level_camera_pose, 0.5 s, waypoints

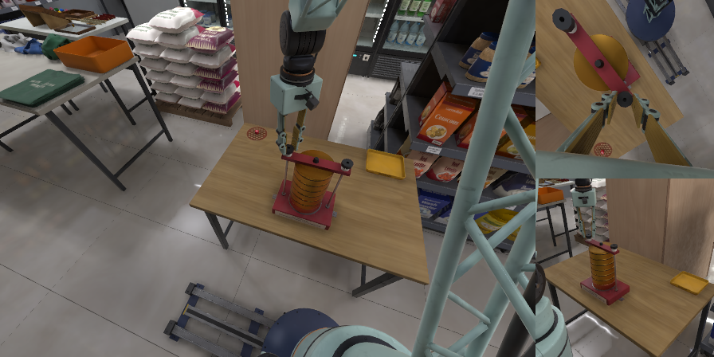R 76 492 535, 0 100 0, -90 0 -44, 37. Base. Camera 854, 0 79 62, 100 0 0
R519623384500600500410500456037 B500500500

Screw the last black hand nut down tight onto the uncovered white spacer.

R519624384500600500411500454052
